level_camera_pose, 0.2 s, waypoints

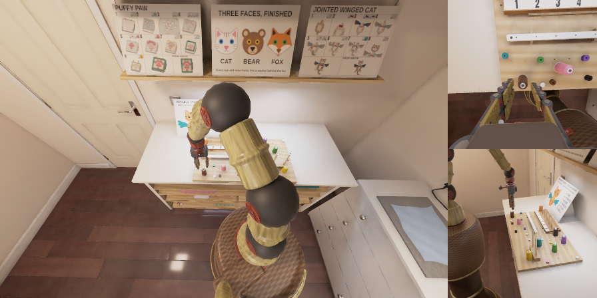R -132 813 493, 1 100 0, 100 -1 -1, 41. Base. Camera 1810, 0 79 61, 100 0 0
R467703373501600500600499499041 B500500500

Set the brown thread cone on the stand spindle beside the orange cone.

R467705371501600499600499499041
